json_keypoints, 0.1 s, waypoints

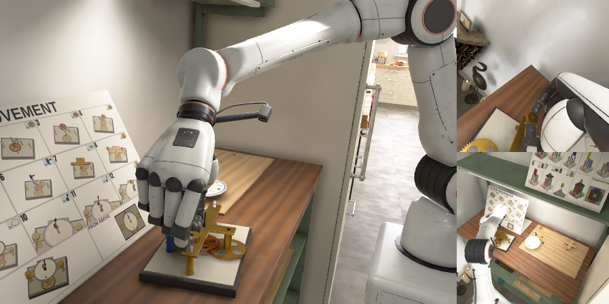R 458 468 76, -1 7 -100, -28 96 7, 10, tips 24 43 154, 25 87 157, 9 62 96, -14 59 85, -30 57 77. Camera 186 929 390, 40 -87 -29, -90 -44 7
{"arm": {"points": [458.6, 459.7, 195.7, 461.9, 453.3, 75.0, 453.7, 481.9, 77.0], "thumb": [24.1, 43.4, 154.4], "index": [24.9, 86.9, 156.6], "middle": [9.3, 62.2, 95.6], "ring": [-14.0, 58.5, 85.1], "little": [-30.3, 56.9, 77.1]}}

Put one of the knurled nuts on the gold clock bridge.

{"arm": {"points": [460.0, 460.6, 194.7, 462.2, 455.7, 74.1, 455.1, 480.7, 75.8], "thumb": [24.2, 45.8, 153.5], "index": [25.0, 84.7, 155.6], "middle": [9.3, 62.3, 95.8], "ring": [-14.2, 58.5, 85.1], "little": [-30.1, 57.2, 76.4]}}
